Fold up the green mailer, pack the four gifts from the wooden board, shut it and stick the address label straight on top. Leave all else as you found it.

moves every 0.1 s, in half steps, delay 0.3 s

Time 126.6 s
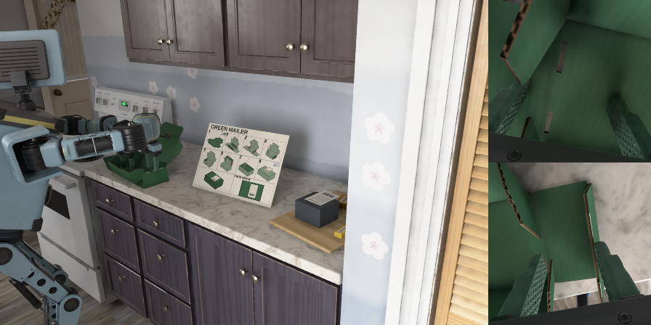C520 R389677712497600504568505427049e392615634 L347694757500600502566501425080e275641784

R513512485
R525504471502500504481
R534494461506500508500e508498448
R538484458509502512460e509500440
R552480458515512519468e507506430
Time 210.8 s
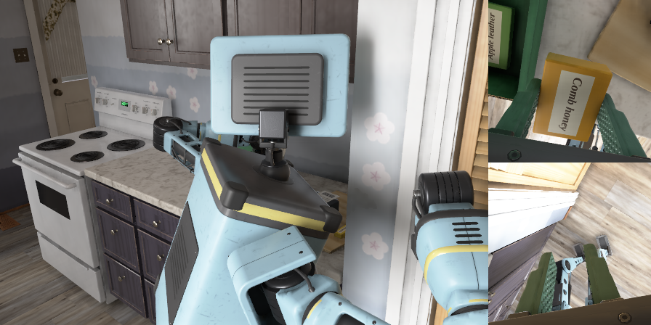C520 R585628419516596524503524403029e559610340 L506666607500600500582500443055e433600591

L408504580502502500500e477510473
L410508578e485516483
L423524569e492516496
L440544553e498520504
L467574533e501526512
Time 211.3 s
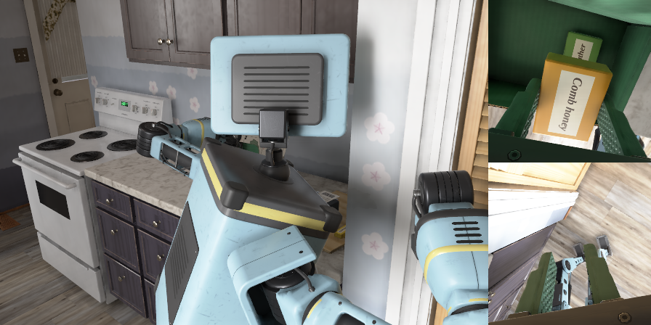C520 R585627419516596525503524403029e559610340 L481668628501600500581499442055e423601579

L489598514e505532518
L500590504e507528520
L502568500500500500511e505522514
L502536500
hold
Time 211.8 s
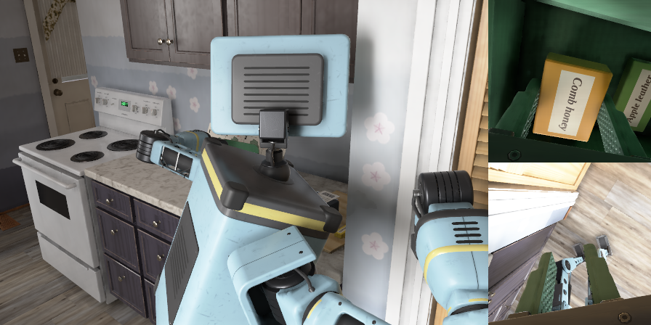C520 R585627419516596524503524403029e560610340 L469686638500600500581500442055e422607580

L500500500
hold
hold
L498448498500494500500
L500396496500488500492e491464476
L509386486500486500500e491464476
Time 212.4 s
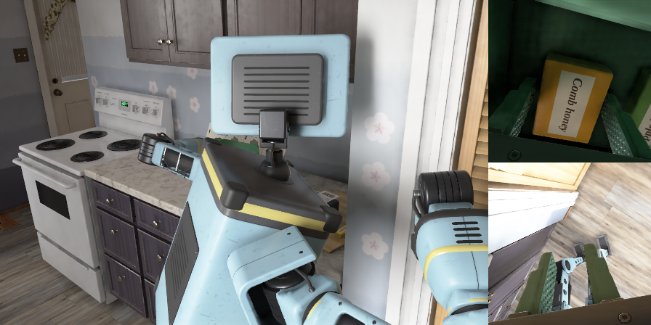C520 R585627419516596524503524403029e560610340 L469693638500600500581500442066e423610582

L523406473500490500500e497468484
L552442454500500502500e502474494
L579474433498506500500e510484506
L594490422498510500500e515490519
L596494420498510500500e521494529
